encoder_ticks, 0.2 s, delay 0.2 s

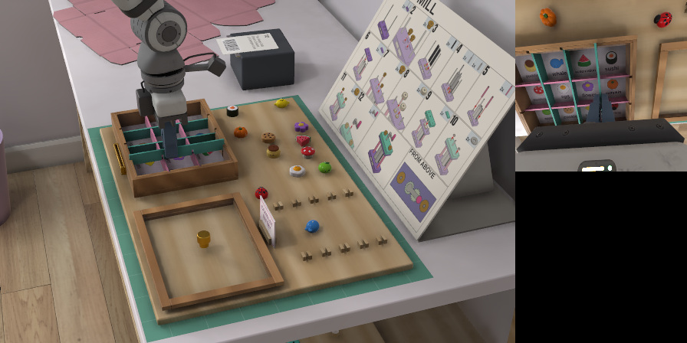R joints -10 32 118 -1 30 13, 516 83 56, 1 0 -100, -4 -100 0, 2. Torso joints 488. Base. Camera 281 -1076 795, 26 79 -56, 95 -32 -1
1929,2407,3392,2040,2388,2197,2,488,0,0,2048

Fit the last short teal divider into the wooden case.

1929,2421,3393,2040,2372,2198,0,488,0,0,2048
